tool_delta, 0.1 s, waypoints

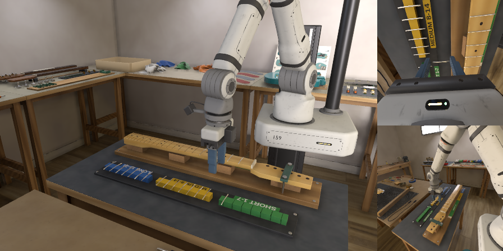R 79 369 689, 2 100 2, 47 -3 88, 50. Base. Camera 456, 0 35 94, 100 0 0

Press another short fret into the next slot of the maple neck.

R582566496504501500490 B500500500
